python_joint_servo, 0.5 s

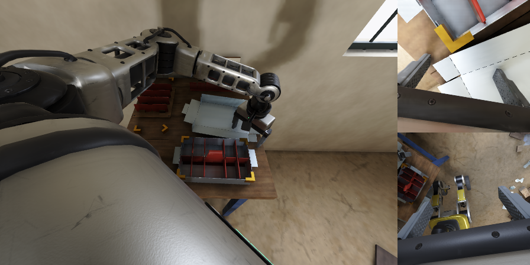R joints 156 42 -116 95 -42 108 -130, 338 -208 459, 0 0 -100, 0 -100 0, 110. L joints 76 33 -96 92 -102 77 55, 454 133 13, 0 0 -100, 10 99 -1, 106. Torso joints 381. Base. Head 42 54. Camera 94 49 465, 44 40 -81, 67 -74 0
right.servo_j([2.718, 0.724, -2.020, 1.657, -0.726, 1.881, -2.268])
right.gripper.move(0.110)
left.servo_j([1.335, 0.581, -1.683, 1.612, -1.779, 1.337, 0.962])
left.gripper.move(0.106)
torso.move(0.381)
base.move(0.000, 0.000, 0.000)
head.move(0.738, 0.938)

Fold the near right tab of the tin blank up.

right.servo_j([2.715, 0.720, -2.020, 1.652, -0.727, 1.881, -2.270])
left.servo_j([1.311, 0.611, -1.667, 1.603, -1.760, 1.292, 0.917])
left.gripper.move(0.097)
